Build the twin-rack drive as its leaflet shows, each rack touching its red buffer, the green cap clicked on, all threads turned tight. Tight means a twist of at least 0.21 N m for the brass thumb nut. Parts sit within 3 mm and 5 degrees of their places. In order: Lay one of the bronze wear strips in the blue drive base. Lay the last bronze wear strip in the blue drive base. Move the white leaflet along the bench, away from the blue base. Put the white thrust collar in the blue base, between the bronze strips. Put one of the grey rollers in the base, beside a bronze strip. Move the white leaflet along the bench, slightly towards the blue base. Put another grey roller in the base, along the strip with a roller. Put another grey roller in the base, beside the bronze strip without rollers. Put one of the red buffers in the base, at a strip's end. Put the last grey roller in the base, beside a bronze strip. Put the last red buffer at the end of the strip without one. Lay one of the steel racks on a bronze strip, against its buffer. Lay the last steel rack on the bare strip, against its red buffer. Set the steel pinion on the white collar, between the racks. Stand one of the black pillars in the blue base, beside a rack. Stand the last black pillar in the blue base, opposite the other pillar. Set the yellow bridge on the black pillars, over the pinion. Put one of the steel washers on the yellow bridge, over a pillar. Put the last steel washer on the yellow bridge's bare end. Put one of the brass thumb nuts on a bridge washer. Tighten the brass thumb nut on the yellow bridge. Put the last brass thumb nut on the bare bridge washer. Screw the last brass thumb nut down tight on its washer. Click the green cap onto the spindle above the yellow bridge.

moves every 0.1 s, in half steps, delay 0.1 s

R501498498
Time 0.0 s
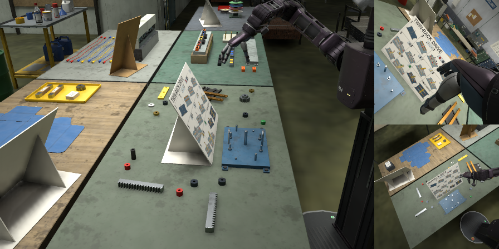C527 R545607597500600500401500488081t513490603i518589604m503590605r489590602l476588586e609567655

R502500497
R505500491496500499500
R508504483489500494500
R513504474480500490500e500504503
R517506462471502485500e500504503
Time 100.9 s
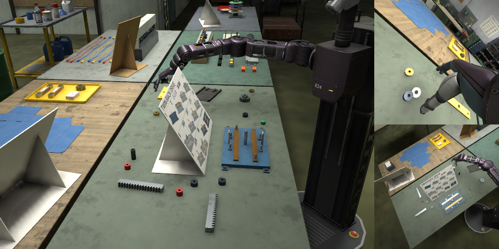C527 R469657645500600500401500514080t513493604i520585605m506586605r492534555l482533550e557610663

R503542500t500513500i500488500m500489500
R503568500t500511500i500489500m500489500
R503572500t500508500i500496500m500495499r500500499
R503558500i500497500m500497500r499500500
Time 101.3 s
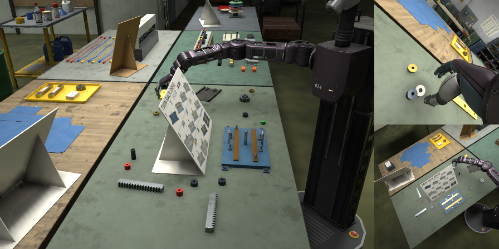C527 R469669645500600500401501514050t513508605i520571606m506571605r492534555l482533550e556616662

R504534498t500509500i500497500m500496500
R504514498t501518497i499491499m500491499r500500498l500500498
Rt500503500i500498500m500498500r501500500l500501500
Rt500492500i500502500r500500501l500500501
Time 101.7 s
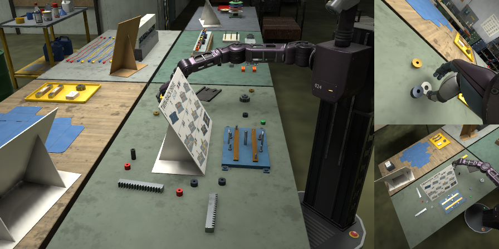C527 R469673645500600500401500514032t513521603i519565605m506565605r492534554l482533549e556618662

hold
hold
hold
R504496501
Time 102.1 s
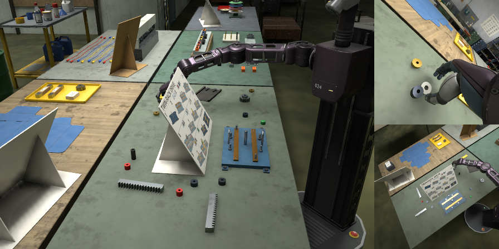C527 R469673645500600500401500514046t513510604i520569605m506568605r491534556l482533550e556618662

hold
hold
hold
R504506498
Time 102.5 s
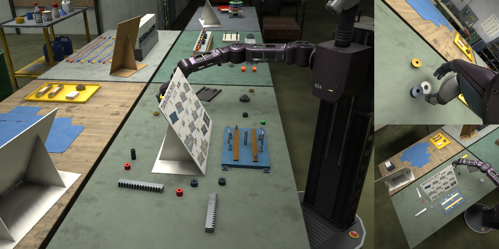C527 R469673645500600500401500514046t513510604i520569605m506568605r491534556l482533550e556618662

R505516497
R505528497502500501500
R504534498t500506500i500495500m500495500
R504532498
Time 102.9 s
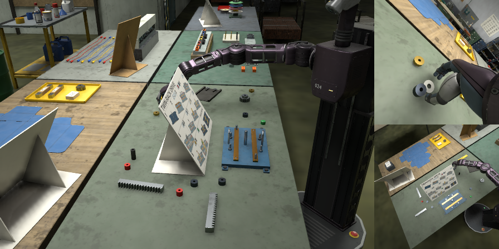C527 R469678645500600500401500514044t513511604i520568605m506567605r491534556l482533550e556620661

R506524499i500495500m500495500
R503512500t500504500i500495500m500495500
Rt500504500i500495500m500495500
Ri500495500m500495500
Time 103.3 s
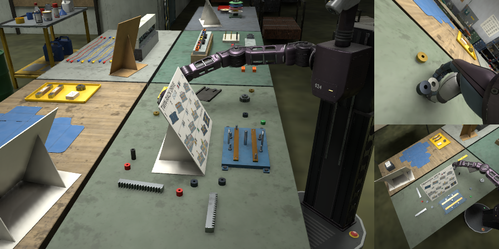C527 R469681645500600500401500514032t513516604i520562605m506560605r491534556l482533550e556622660

Rt500504500i500495500m500495500
Rt500504500i500495500m500495500
Rt500505500i500494500m500495500
Rt500501500i500494500m499500500
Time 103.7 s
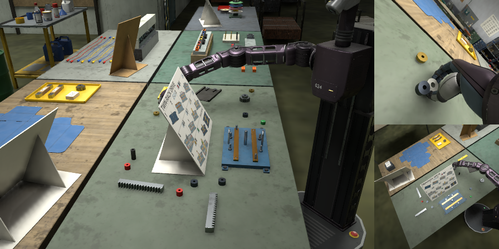C527 R469681645500600500401500514026t513518605i520557606m506555606r491534556l482533550e556622660

Rt500503499i500498499m500498499
Rt501510498i499496498m500496498r500500498l500500499
Rt501516497i499494498m500493498l501500498
Rt502517496i499493498r500500497
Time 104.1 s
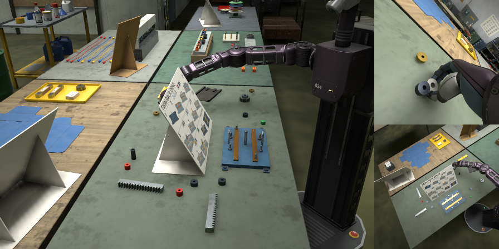C527 R469681645500600500401500514024t512518604i520556605m505554605r491534554l482533549e556622660

R503502500i499493498m500494498l501500498
R503496500i499492498m500493497r500500498l501500498e502488501
R503482500r500500498l500500498e498484503
R504456498r500500498l500500498
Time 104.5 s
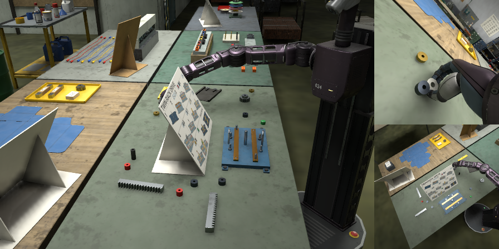C527 R469680645500600500401500514023t513519604i520556605m506554605r492534552l483533547e556620661

R511424496500498500500
R526404490500492500500t500511498i499494499m499495499r500500498l500501498
R546402480500484500500m499495498r500500498
R570418469500476500500t500513497i499493498m500494498r500501498l500501498
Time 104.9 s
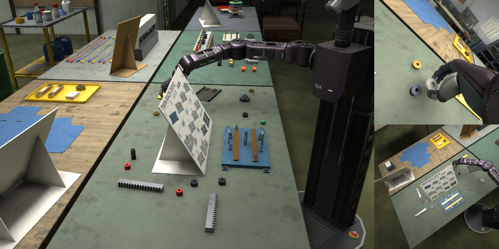C527 R474664643500600501400500509023t513519604i520556606m505554605r492533549l482534545e559612669

R595442457500468500500t501515496i499492497m500493497
R612468448498462499500t501516496i499492498r500501499l500501499
R622488446498460499500r500501499
R626496444500458497500
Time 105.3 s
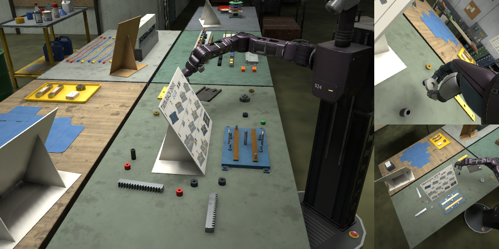C527 R493656634499600500401499486023t513519604i520556605m505554605r492535548l482535543e567611684

R627500442500456497500r500501499
R625500441500456497500
R625500441500456497500
R624500437500454497500e519500518
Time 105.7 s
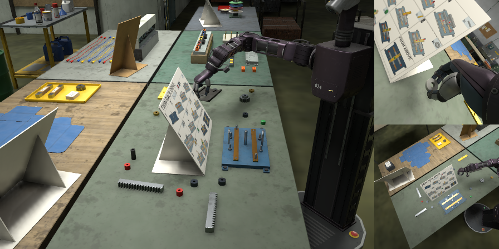C527 R518656623499600500409499458023t513519604i520556605m505554605r492536547l482535543e573613692

R620502429500452497500e508496509
R608502417500448497500e490492490
R596502405500444497500e472488465
R580500389500440497500e457478445
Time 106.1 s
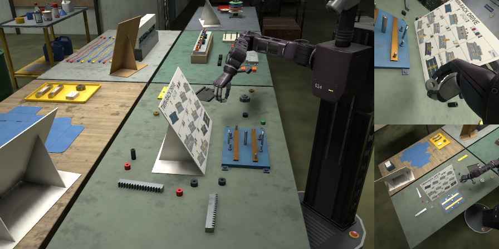C527 R537656610499600500426499433023t513519604i520556605m505554605r492536547l482535543e573612692

R560500379500438497500
R542500370501438498500
R527502366498438499500
R520502365498440499500
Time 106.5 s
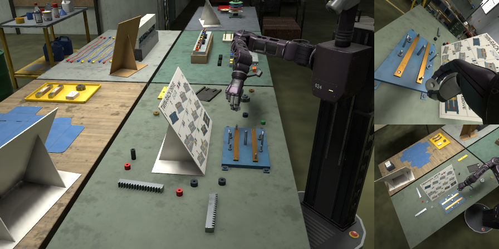C527 R548656584500600501464501407023t513519604i520556605m505554605r492536547l482535543e560606672

R517500366498440499500
R515500377498446499500
R513500396497454500500e481504398
R512502420497464500500e489508420
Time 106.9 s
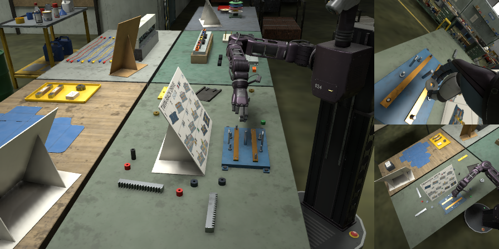C527 R551656562500600501496501400023t513519604i520556605m505554605r492536547l482535543e555606654

R509504446497476500500e495508445
R506512469499486502500
R503522487
R502522497
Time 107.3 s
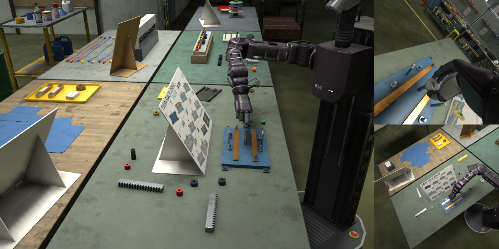C527 R552659553500600500512500401023t513519604i520556605m505554605r492536547l482535543e553608641

hold
hold
hold
R504500495498500499500
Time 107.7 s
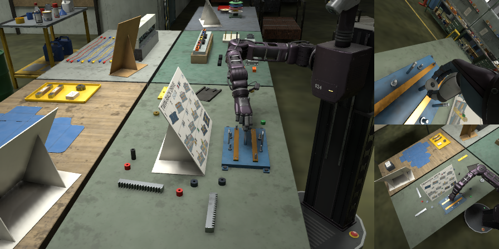C527 R552660553500600500512500401023t513519604i520556605m505554605r492536547l482535543e553609641

R502502491
R502504491500500497500
R502504491
R502504494
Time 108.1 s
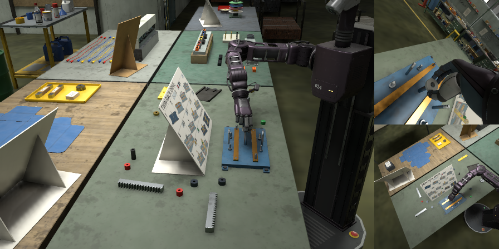C527 R552661551501600500512499401023t513519604i520556605m505554605r492536547l482535543e553610639

R502506497
R503506500t502513497i499493498m500495498
R503508500t502514497i499492498m500494498
Rt502516496
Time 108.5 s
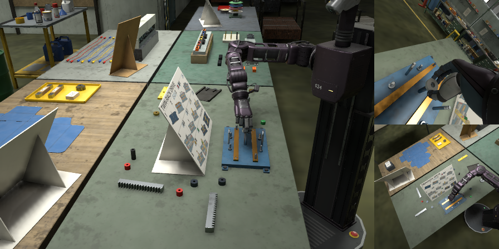C527 R552662551501600500512499401023t513519604i520556605m505554605r492536547l482535543e553610639

hold
hold
R501508498
R501518498
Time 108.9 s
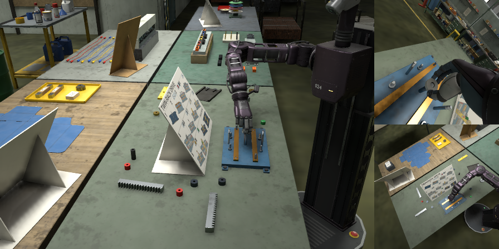C527 R552663551501600499512499401023t513519604i520556605m505553605r492536547l482535543e553611639

R502528497
R502530497499500502500
R501532498
R501534498499500502500
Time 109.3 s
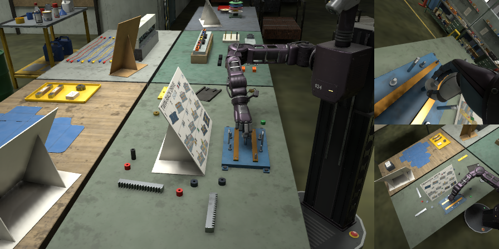C527 R552669551501600499512499401023t513519604i520556605m505553605r492536547l482535543e553614639

R502534497
R502534497500500503500t501512497i499494498m500496498
R502528497t500504499i500498499m500499499
R501524498t500499500i500501500m500501500e500504497
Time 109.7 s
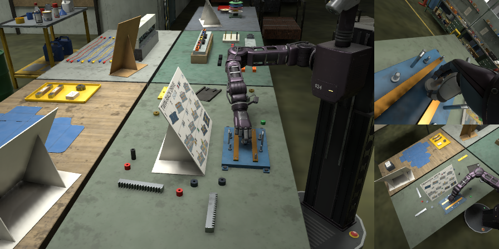C527 R551676551500600499512499401024t513518604i520555605m505553605r492536547l482535543e553617638

R501514498t500498500i500504500m500504500
Rt500496500i500506500m500505500
Rt499490500i500511500m500513500r500500503l500500501
Rt499490500r500499503l500498504
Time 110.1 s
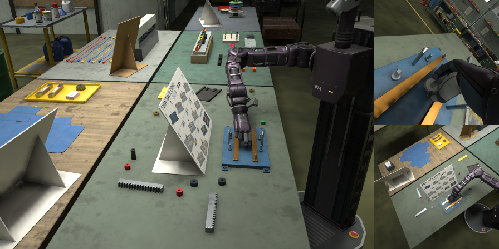C527 R551677550500600499512499401035t513514604i521563605m505560605r492535548l482535543e553617637

Rt499491500r500500504l500499503
Rt499494500r500500503
Rr500500503l501499503
R503494500
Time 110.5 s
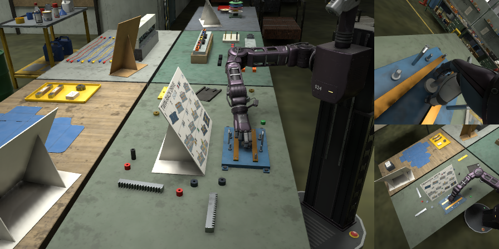C527 R551677550500600499512499401049t512506604i520568605m505568605r492535552l482534546e553617637

R503482500t500503500i499499500m500499500r500499503l501500503
R502456501t501511500i499496500m500496500r500499501l500500501
R502426507499502502500t501516499i499493499m500494499r500500498l500500498
R504412521499508502500t501500500i500499500m500500501r500500501l500500501
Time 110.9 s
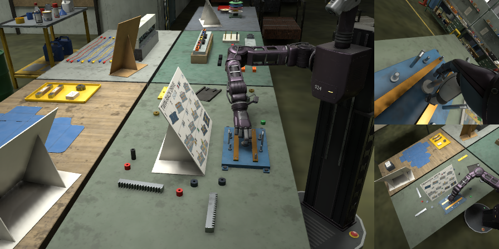C527 R551670551499600499512499401037t513515604i520564605m505564605r492534554l482533549e553614639

R505416545500514500500t500498500m500502500l500500501
R506438573501520498500e511460580
R506464602501528498500e519470605
R503484619500534500500
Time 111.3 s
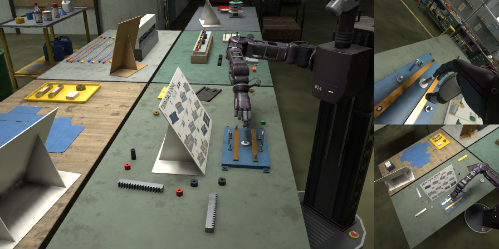C527 R552658561499600499501499400040t513513604i520565605m505566605r492534555l482533550e554607649

R498496631500540500500
R491500631501542498500
R483502632501544498500
R470500629503546500500
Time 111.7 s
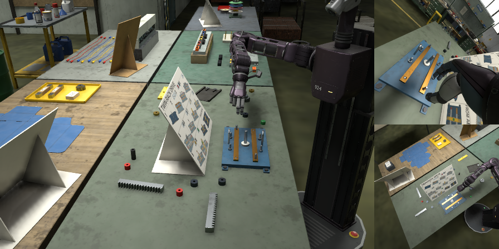C527 R550657590499600498471498404040t513513604i520565605m505566605r492534555l482533550e564609679

R457500626503548500500
R441500619501550498500
R428502611501552498500
R414502603503552500500
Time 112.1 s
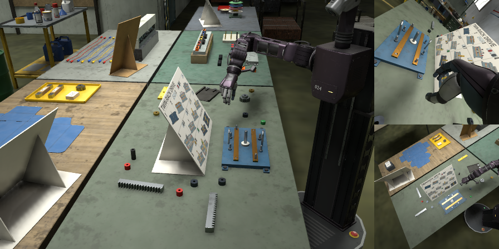C527 R539656614499600498440498420040t513513604i520565605m505566605r492534555l482533550e577615696

R403500591503550500500
R392500578503550500500
R384500564503548500500
R375500552503548500500e468482467
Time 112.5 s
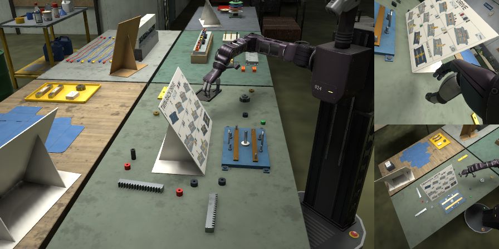C527 R518656630500600499417500444040t513513604i520565605m505566605r492534555l482533550e578615697

R374502541502546501500e454476451
R371500531502544501500
R369500524502540501500
R378506516500536503500
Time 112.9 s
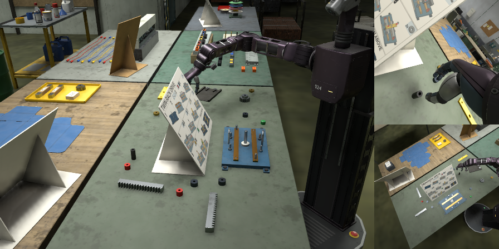C527 R496657637501600500405501468040t513513604i520565605m505566605r492534555l482533550e571612689

R395520511500530503500
R423542508502522504500
R451566504503514502500
R475570503502508501500
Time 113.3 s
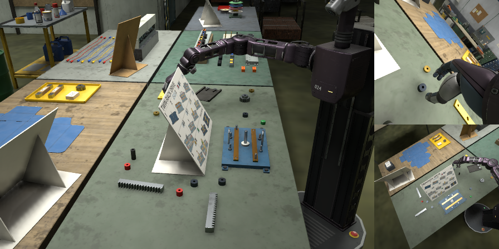C527 R477662639501600499401501486040t513513604i520565605m505566605r492534555l482533550e561611674

R490558500
R498534499500502503500
hold
R504502498
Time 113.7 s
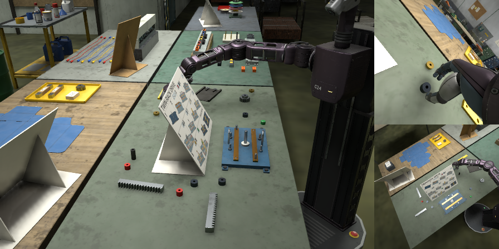C527 R474672640500600500401500488040t513513604i520565605m505566605r492534555l482533550e559616669

hold
hold
R503508500
R503518500e497504495
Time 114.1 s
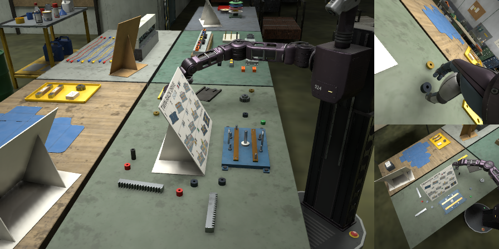C527 R475673640500600500401500488040t513513604i520565605m505566605r492534555l482533550e559617669

R501530498e495504491
R501534498502498501500t500506500i500494500m500495500e494512488
R503532500t500502500i500499500m500499500
R503522500500500500500t500507499i500497500m500498500r500500499l500500499
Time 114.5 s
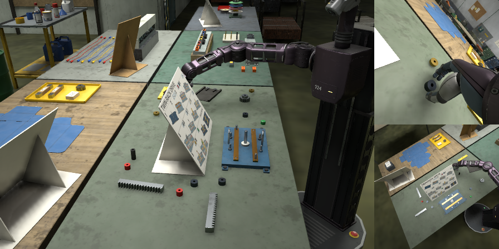C527 R474679639500600501401500488034t513516604i520562605m505563605r492534555l482533550e558618667

R503512500t500504500i500495500m500496500r500499500l501500500
R504504498t500504500i500495500
Rt500503500i500495500m500496500r500500501l500500501
Rt500503500i500496500m500496500
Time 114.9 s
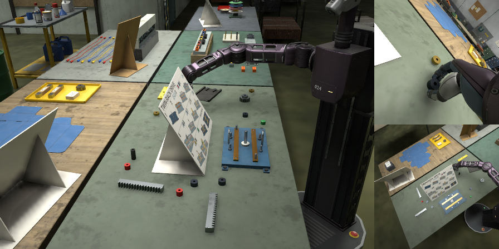C527 R474681639500600500401500488026t513520604i520558605m505559605r492533555l483533550e558619667

Rt500503500i500497500m500496500
Rt500503500m500499500r500500499
Rt500508498i499495498m500498499r500500498l500500498
Rt501513496i499492497m500496498r500500497l501500498
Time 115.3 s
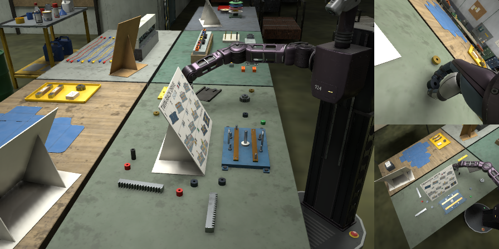C527 R474681639500600500401500488021t513523604i520556605m505556605r492534555l482533550e558619667

Ri499493498l501500498
R503490500t502512497i499491498m500495499r500500498l501500498
R503476500r500500498
R503448500i499490498r500500498l500500498
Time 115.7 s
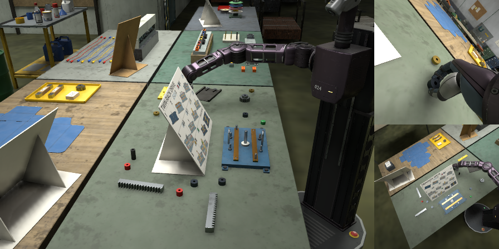C527 R474680640500600500401500488018t512524604i520555605m505554604r492534552l483533547e558619667

R506416499t502507498i499493498m500498499r500500498l500500498
R516398502500494500500i499495499m500499500r500500498
R533400506500486500500t502506499r499500498l500500498
R561422513500474500500t501507499r499501498l500501498
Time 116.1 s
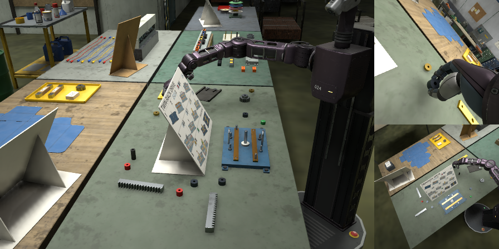C527 R476665640500600500401500485019t513523604i520555606m505554604r492533550l483533545e560614671

R588452518500462500500i499494498
R614476516500450500500t501506499i499495499
R630490506498442499500t501505499i499496499m500500499r500501500l500501500
R638496487500436497500t501504499
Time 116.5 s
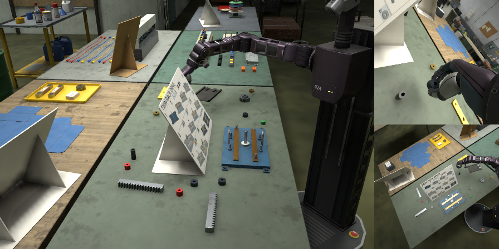C527 R494656643499600501409499459019t513523604i520556606m505555605r491534548l482534544e569612687

R638498464500434497500t501503499m500501500r500501501l500500501
R631500440500434497500
R622502420500436497500t502506499i500495499m500499500r500500501
R608502405500440497500t502508498m500498499
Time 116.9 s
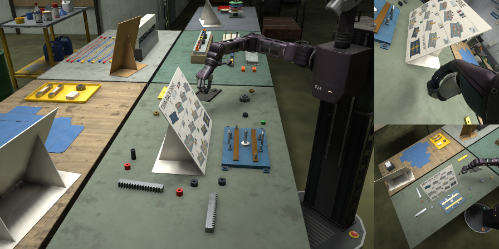C527 R522656633499600500438500421020t513523604i520555606m505555604r492535549l482534545e582616700

R597502393500444497500i499494498r500500499l500501499
R587500383500446497500t501508498i499493498m500497500r500501498e460482463
R579500377498450499500m500498500e448474446
R572500371498454499500e438470430
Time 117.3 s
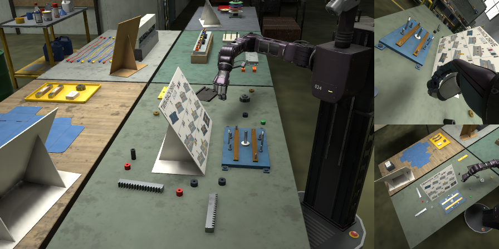C527 R538656615499600501467500406019t513523604i520555605m505554604r492536548l482535544e578615696

R564500370498458499500i499494499e434470415
R560500366500460497500t501507499e432472398
R554500367500462497500t501506499m500499500e438472388
R552500363498462499500t501505499i499495499r500500501e444478377
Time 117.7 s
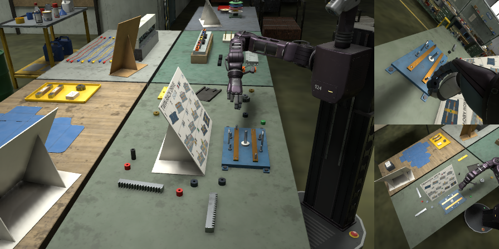C527 R551656586500600501498501400019t513523604i520555606m505554605r492536548l482535544e562607674

R547500363498466499500t501504499i499496499m499500500r500499501l501499501e455484370
R543500361498468499500t501503499m500501500r500499502l501499502e464494365
R539500360497468500500t501502499i499497499r500499503l501499502e476498359
R537504369499470502500t501502500l500499502
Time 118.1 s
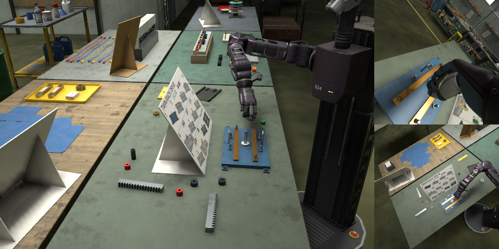C527 R559656560500600501521501402020t513522604i520555606m505555605r492535550l482534545e554605647

R534508379499472502500t501504500r500500502l500500502
R528524403498478499500t501507499i500495499m500498500l500500501
R519548434498486499500r500500499l500500499
R512560466497494500500
